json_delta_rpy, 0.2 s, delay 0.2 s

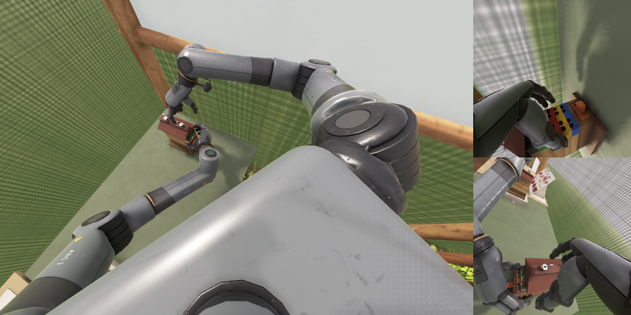R 571 -98 218, 0 0 -100, 12 99 0, 52, tips 17 0 124, 28 93 125, 6 44 75, -13 40 67. L 542 -92 82, 76 45 -48, -50 86 2, 69, tips 17 -4 124, 27 -89 125, 6 -91 125, -17 -92 121. Base. Camera 100 -34 727, 35 -24 -91, -57 -83 0

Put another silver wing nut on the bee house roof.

{"right": {"grip": 0.54}, "left": {"position": {"x": 5.6, "y": 3.3, "z": -4.0}, "grip": 0.51, "thumb": {"thumb_x": -0.1, "thumb_y": -5.1, "thumb_z": -0.6}, "index": {"index_x": -0.3, "index_y": 3.9, "index_z": -0.6}, "middle": {"middle_x": 0.0, "middle_y": 3.3, "middle_z": -0.5}, "ring": {"ring_x": 0.1, "ring_y": 2.8, "ring_z": 0.0}}}
